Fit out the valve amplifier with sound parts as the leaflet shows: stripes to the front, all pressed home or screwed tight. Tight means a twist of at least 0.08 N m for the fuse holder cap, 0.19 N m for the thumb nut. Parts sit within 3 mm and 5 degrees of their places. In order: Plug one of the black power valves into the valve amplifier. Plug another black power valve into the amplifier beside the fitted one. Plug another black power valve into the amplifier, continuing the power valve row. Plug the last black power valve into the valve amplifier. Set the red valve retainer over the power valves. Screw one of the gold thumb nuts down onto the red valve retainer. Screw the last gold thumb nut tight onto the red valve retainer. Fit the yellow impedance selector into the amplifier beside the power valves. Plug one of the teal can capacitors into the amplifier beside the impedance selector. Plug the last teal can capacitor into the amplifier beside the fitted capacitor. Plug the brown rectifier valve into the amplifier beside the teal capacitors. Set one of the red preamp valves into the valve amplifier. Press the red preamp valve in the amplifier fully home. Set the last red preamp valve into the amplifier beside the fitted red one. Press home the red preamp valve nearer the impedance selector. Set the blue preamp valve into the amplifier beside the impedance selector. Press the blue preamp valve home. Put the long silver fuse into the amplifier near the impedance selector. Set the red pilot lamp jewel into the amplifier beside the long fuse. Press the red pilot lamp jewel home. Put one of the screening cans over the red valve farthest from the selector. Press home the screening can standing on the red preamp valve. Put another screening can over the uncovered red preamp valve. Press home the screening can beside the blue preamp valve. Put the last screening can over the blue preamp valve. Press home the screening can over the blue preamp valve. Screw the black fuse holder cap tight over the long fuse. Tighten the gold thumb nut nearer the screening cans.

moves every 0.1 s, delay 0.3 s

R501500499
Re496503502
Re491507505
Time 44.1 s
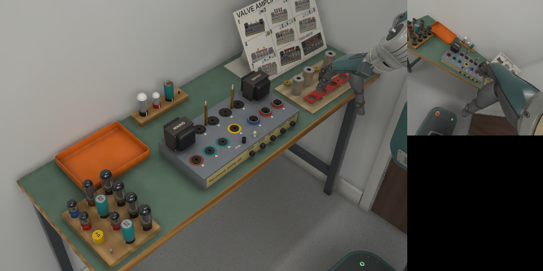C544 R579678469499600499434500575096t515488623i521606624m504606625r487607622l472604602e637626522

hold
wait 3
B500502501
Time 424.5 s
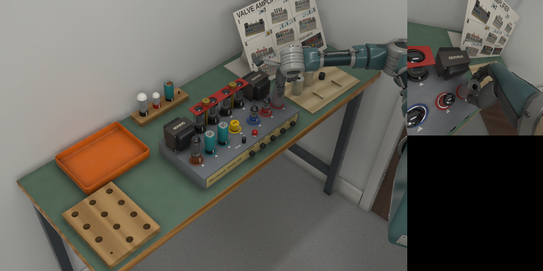C544 R563758575499600501512499599033t516521624i524570625m506569625r490543556l478542551e644707547

hold
R501500498t502524493i498486496m500490497
R501502499t503534489i497481495m500486495
R500505499t503535488i497481494m500485494
R500507498t503536487i497479494m499484494
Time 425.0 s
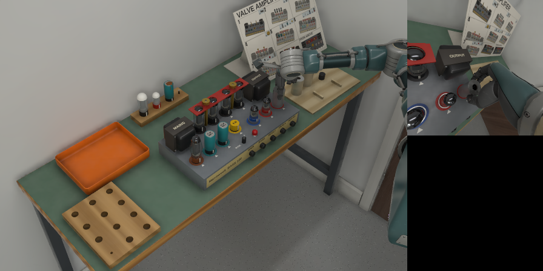C544 R563760575498600501512499599034t515521625i524570625m506569625r490543556l478542551e644707547

R501510498
R501513498
R501516498
R501518498i499480495m500483494
hold
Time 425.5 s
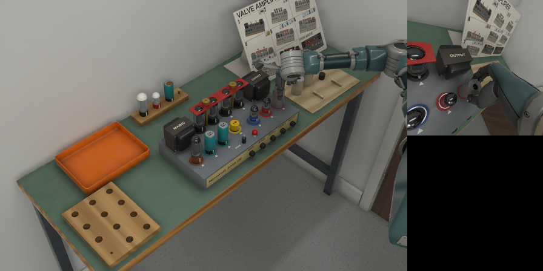C544 R563761575497600502512499599032t514522624i523570625m506569625r490543556l478542551e644707547

R499511498
R499511498
hold
R499510498t504526492i497485496m500488496
R499505498t502509498i499495499m500496499
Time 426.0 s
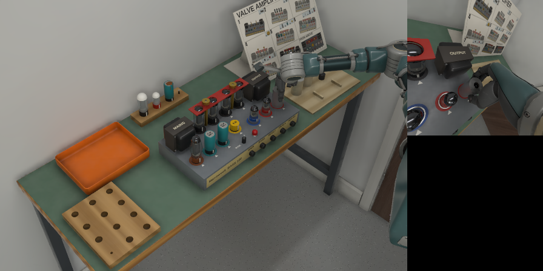C544 R563763575498600502512499599031t513523624i525570626m506567624r490543556l478542551e644708547

R499500498t500499500i500501500m500501500
R499498498t501499500
R499496498500500500500t501499500i500502500m500502500
R500491498t501499500i500502500m500502500
R501486498t501495500i500505500m500506500r500499501l500499501
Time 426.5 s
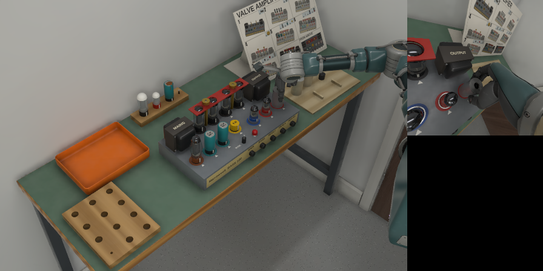C544 R563763575498600501512499599034t512521624i525572626m506568624r490543556l478542551e644708547

R501480498t502493500i499507500m500509501r500499502
R500478497t502495501i499505500r500498506l501498505
R499485491r500499504l500499503
R498495485500500499500t501500500r500497504l501498506
R497499482500500498500i499500500r500499505
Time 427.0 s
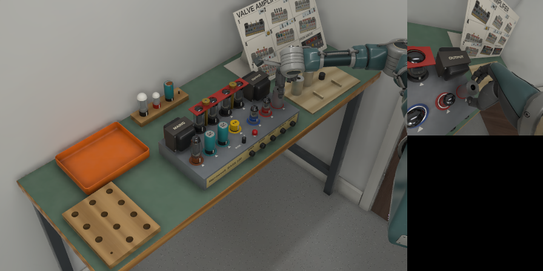C544 R563757575498600501512499599047t514515624i525578626m506576625r490542557l478541552e644707547

R497500482500500498500l501499504
R498502488
R500504495r500500502
R501506499
R501508499
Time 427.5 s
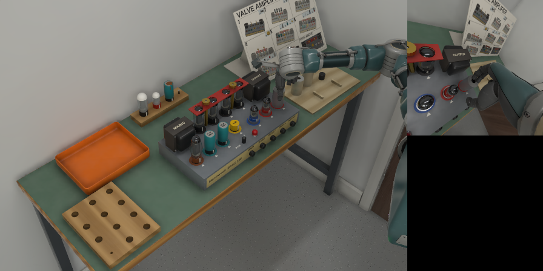C544 R562754567501600501512499599049t515515624i524579626m506578625r490540565l479539559e642707547

R501511499m501501500
R501514499i500499500
R501516498
R502518498
R501518498m500502502
